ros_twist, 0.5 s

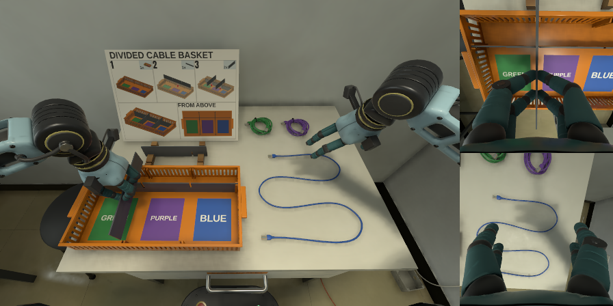R 466 -278 927, 33 -4 -94, 16 -98 9, 112, tips 19 -66 131, 19 66 131, -19 66 131, -19 -66 131. L 360 254 882, 6 0 -100, 0 -100 0, 0, tips 19 7 130, 19 -5 131, -19 -5 131, -19 7 131. Base. Head 0 52. Camera 128 0 1319, 62 0 -79, 0 -100 0

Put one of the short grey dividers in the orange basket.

right_twist: {linear: {x: 0.000, y: 0.000, z: 0.000}, angular: {x: 0.00, y: 0.00, z: 0.00}}
right_gripper: {position: 0.112}
right_thumb: {thumb_x: 0.000, thumb_y: 0.000, thumb_z: 0.000}
right_index: {index_x: 0.000, index_y: 0.000, index_z: 0.000}
right_middle: {middle_x: 0.000, middle_y: 0.000, middle_z: 0.000}
right_ring: {ring_x: 0.000, ring_y: 0.000, ring_z: 0.000}
left_twist: {linear: {x: 0.001, y: 0.000, z: -0.017}, angular: {x: 0.02, y: 0.02, z: 0.00}}
left_gripper: {position: 0.000}
left_thumb: {thumb_x: 0.000, thumb_y: 0.000, thumb_z: 0.000}
left_index: {index_x: 0.000, index_y: 0.000, index_z: 0.000}
left_middle: {middle_x: 0.000, middle_y: 0.000, middle_z: 0.000}
left_ring: {ring_x: 0.000, ring_y: 0.000, ring_z: 0.000}
cmd_vel: {linear: {x: 0.000, y: 0.000}, angular: {z: 0.000}}
head: {pan: 0.00, tilt: 0.00}
